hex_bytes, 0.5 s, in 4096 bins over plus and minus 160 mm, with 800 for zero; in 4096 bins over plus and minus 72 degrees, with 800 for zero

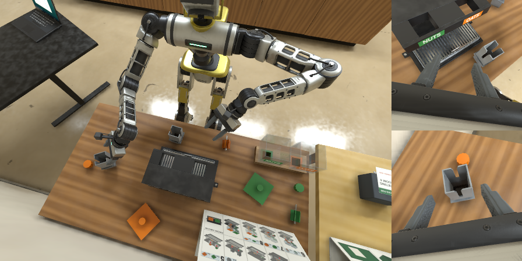R -412 792 215, -67 71 -23, -32 1 95, 82. L 64 702 285, -62 70 -36, -51 0 86, 56. Base. Camera 933, 0 92 39, 100 1 0

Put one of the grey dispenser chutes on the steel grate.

7F9816AB480080080040E8008008008008008007ED800800800
